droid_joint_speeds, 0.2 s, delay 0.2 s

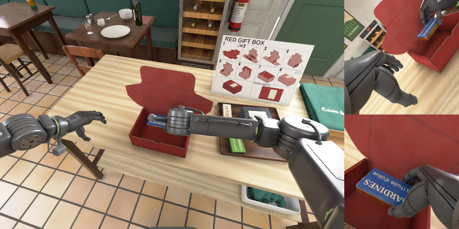R joints 62 24 -87 107 23 -80 108, 511 19 901, 10 31 -95, 96 -27 2, 54, tips 12 7 104, 18 74 105, 3 74 105, -10 74 102, -23 70 92. L joints 63 86 -87 123 62 -21 15, 453 273 940, 20 -13 -97, -80 55 -24, 66, tips 13 0 104, 17 -78 105, 4 -79 105, -10 -79 102, -23 -80 90. Torso joints 752. Base. Head 0 50. Camera 131 2 1417, 64 0 -77, 0 -100 0

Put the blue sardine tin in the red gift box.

[-0.22, -0.11, -0.20, -0.40, -0.27, 0.34, 0.15, 0.51, 0.000, 0.000, 0.000, 0.000, 0.000, 0.000, 0.000, 0.000, 0.000, 0.000, 0.000, 0.000, 0.000, 0.000, 0.000, 0.00, 0.00, 0.00, -0.01, 0.01, 0.01, -0.01, 0.18, 0.000, 0.000, 0.000, 0.000, 0.000, 0.000, 0.000, 0.000, 0.000, 0.000, 0.000, 0.000, 0.000, 0.000, 0.000, 0.002, 0.000, 0.000, 0.00, 0.00, 0.00]
